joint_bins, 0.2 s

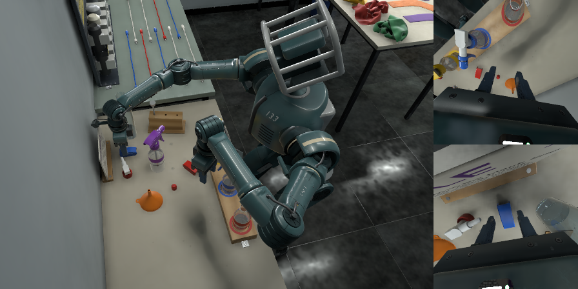R joints 85 18 -88 51 -94 88 -143, 612 -163 46, -1 -1 -100, -7 -100 1, 47. L joints 115 46 -88 118 -65 100 26, 356 162 238, 0 0 -100, 74 68 0, 42. Torso joints 275. Base. Camera 514 711 1087, -20 -60 -78, -96 26 4

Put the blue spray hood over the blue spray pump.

122 128 127 128 126 120 128 109 128 128 128 128 128 128 128 97 128 128 128 128
